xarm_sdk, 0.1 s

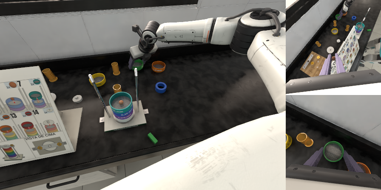R 682 -209 938, 50 9 -86, 18 -98 0, 81. L 517 387 1228, 24 -47 -85, -88 -47 0, 17. Base. Head -22 51. Camera 141 -29 1343, 59 -24 -78, -37 -93 0
right.set_servo_cartesian([681.5, -208.5, 937.7, 179.9, -30.4, 10.4])
right.set_gripper_position(537)
left.set_servo_cartesian([517.1, 386.9, 1227.8, 179.8, -31.8, -62.1])
left.set_gripper_position(111)
base.move(0.0, 0.0, 0.0)
head.move(-22.0, 50.8)

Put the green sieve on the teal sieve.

right.set_servo_cartesian([672.1, -205.6, 971.6, 179.9, -30.3, 11.2])
right.set_gripper_position(505)
left.set_servo_cartesian([516.7, 387.1, 1227.9, 179.9, -31.8, -62.1])
left.set_gripper_position(80)
head.move(-21.9, 50.8)
